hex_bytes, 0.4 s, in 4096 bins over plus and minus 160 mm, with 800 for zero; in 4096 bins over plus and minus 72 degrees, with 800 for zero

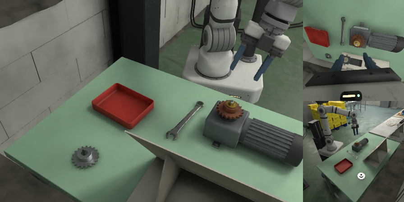R 263 444 617, -33 93 -15, 90 26 -34, 60. Camera 686, 1 67 74, 100 -1 0

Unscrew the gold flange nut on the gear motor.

81482C9BF7D38FACA3741
